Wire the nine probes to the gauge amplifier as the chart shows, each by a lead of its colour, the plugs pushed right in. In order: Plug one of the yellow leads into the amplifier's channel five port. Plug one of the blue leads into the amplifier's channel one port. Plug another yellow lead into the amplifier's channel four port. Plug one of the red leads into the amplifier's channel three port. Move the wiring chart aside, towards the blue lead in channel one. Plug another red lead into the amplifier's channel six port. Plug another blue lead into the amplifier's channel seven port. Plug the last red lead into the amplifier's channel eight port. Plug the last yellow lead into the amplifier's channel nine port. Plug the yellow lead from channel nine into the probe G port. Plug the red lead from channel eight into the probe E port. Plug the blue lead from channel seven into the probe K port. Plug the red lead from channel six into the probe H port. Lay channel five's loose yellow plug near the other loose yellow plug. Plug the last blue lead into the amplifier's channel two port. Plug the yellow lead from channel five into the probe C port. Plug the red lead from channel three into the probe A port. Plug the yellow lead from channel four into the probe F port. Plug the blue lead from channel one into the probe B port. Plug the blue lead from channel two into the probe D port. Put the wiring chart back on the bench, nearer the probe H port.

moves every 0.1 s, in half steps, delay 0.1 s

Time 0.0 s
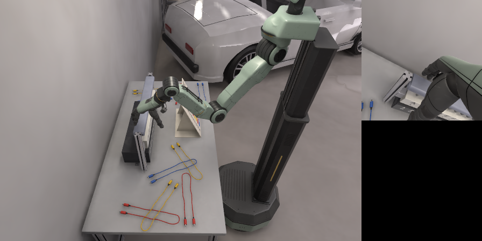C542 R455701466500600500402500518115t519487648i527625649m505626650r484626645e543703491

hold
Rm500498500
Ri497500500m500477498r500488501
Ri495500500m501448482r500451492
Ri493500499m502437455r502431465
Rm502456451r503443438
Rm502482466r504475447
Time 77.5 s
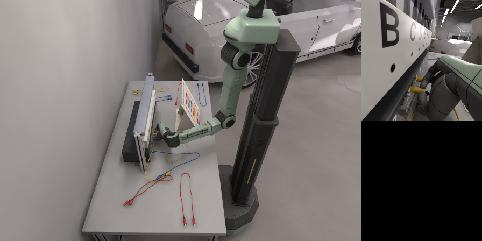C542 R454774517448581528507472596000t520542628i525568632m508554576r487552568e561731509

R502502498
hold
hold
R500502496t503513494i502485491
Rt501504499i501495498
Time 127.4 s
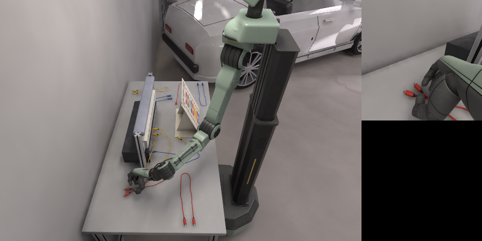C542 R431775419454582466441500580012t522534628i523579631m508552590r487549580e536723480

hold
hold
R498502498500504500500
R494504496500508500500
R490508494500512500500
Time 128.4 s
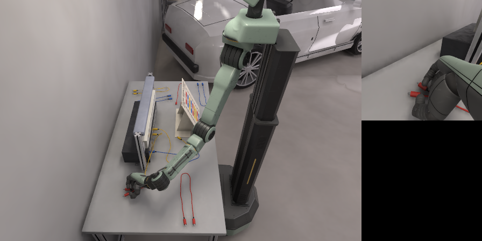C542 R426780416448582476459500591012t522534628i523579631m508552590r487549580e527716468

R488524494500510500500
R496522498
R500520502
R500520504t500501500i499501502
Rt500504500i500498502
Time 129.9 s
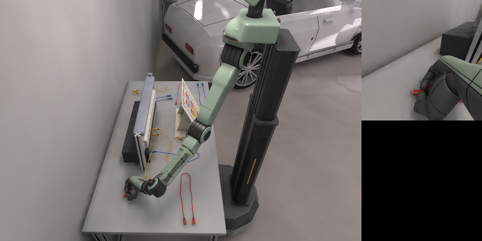C542 R423784415446582480465499593000t522541629i525567629m508552589r487549579e519707459

Rm500500496r500500496
Ri502490497m500500496r500500497
Rt501512494i501492498m500500496r500500497
Rt501509496i501494499m500500496r500501497
Rt501507498i501496500m500500497r500501497
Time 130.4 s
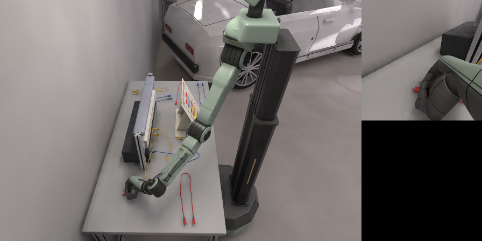C542 R423783415446582480464499593000t523547626i526561626m508552582r487549573e519707459

Rt500504499i500499501m500501498r500501498
Rt500501501i499501503m500500501r500500501
Rm500500503r500500503
R502518504t500502500m500500503
R498502498500500500500t500503499i499500502m500500502
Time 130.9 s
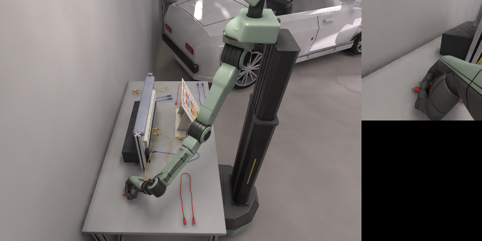C542 R423783415446582480465500594000t523546627i526561626m508553582r487550573e520707459

Rt500504499i500500502
Rt500505498i500498500
Rt501506498i501497500
R500506502t501506497
Rt501507497i500496499m500500499r500500499
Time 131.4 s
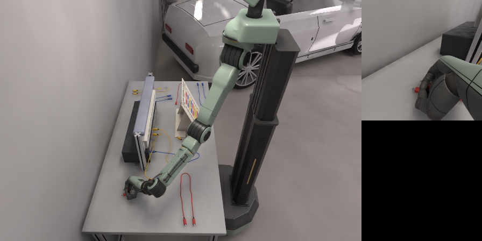C542 R423783415445581480465499594000t522547628i526562628m508553583r487550574e520707459

Ri500495498
Rt501508496
Rt501509496i501494498m500500499r500500499
R504502502t501507496i501495498
R510496506t501500499i500503500m500500503r500499503
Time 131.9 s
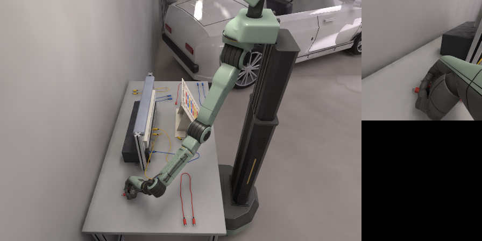C542 R423783415445581480465499594000t522548628i526562628m508553582r487550572e520707459

R518484510500500498500t500490501i498513502m500500503r500499506
R528468514t500486502i497516502r500499507
R532464516m500500503
R526472512t500494500
R516484506500500500500i500502500m499500505
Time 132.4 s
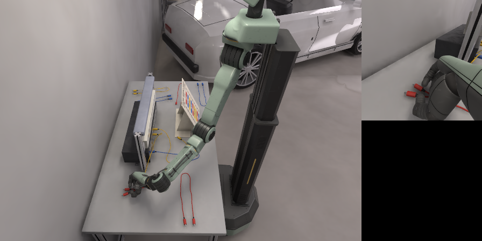C542 R430776418446582480465500594011t522535630i523578630m508552586r487548580e527715466

R506494502t500500499
Rm500500502
hold
hold
R500488500t500497500i499502500
R500476500t500494500i499506500
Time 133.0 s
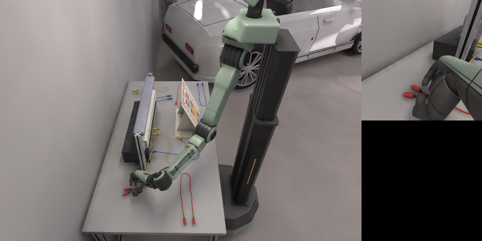C542 R431775418446582480465500594012t522534628i523579630m508552590r487548580e529716468

R500460500498500498500t500490502i499509500
R498450500496498496500t499489504i498510503
R492458500492496492500t496489509i498508507
R488474500486492488500t498493508i498507508
R484488498480490482500
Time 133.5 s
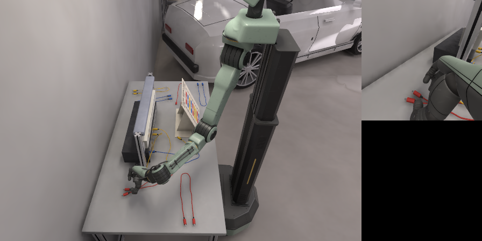C542 R430765418450583476463505593032t521521633i521591634m508552590r487548580e529717470

R480502496478490480500t498499502
R478516490482492484500
R482526486488494490500t501500500i500500501
R488526486
R492522490
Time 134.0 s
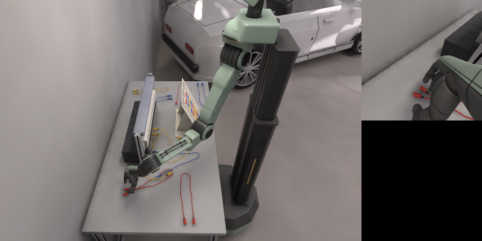C542 R426767415465584459458526587038t518517639i520595640m508552590r487548580e524717473

R496510494
hold
hold
hold
R494508492
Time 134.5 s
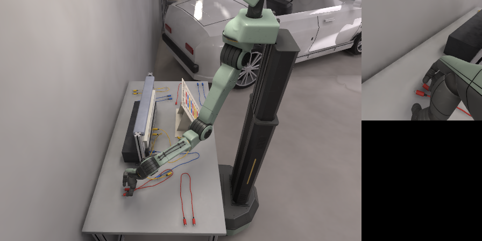C542 R425769413465584458458526587038t520517639i520595640m508552590r487548580e523716472

R486518482
R480532476
R478544474
R486542482
R496530494
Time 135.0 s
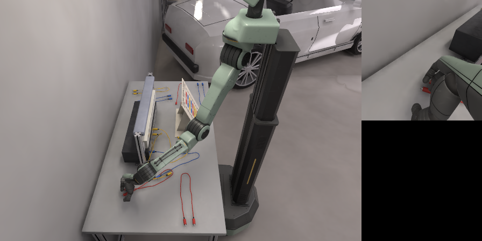C542 R421776408465584458458526587038t520517639i520595640m508552590r487548580e518711466

R500516500
hold
R506502494i500501500
R514502486
R520502480
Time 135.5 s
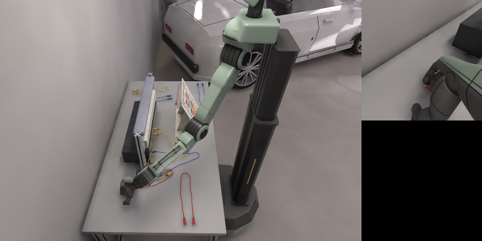C542 R420781407465584458458526587038t520517639i520595640m508552590r487548580e517709465

R524500478i499501500
R526500476
R524502476
R524502476
R524502476
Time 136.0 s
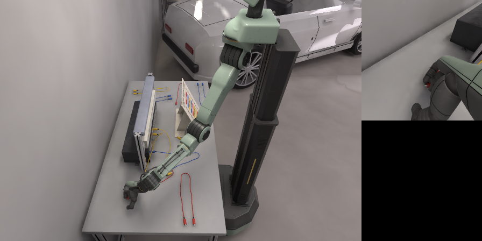C542 R427780401464584458458526587038t520517639i520596640m508552590r487548580e519709462

R524502474
R524502474
R524502476
R524502476
R520502480i499500500
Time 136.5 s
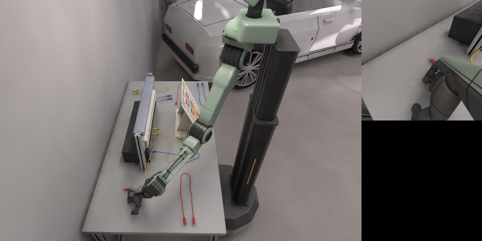C542 R433780394464584458458525587038t520517639i520596640m508552590r487548580e522708458

R516500484t500501497i500498497
R508494492t502505491i502494491
R502482498t502508491i502492491
R502464502t502510494i502491495
R504452506t500510498i501491499
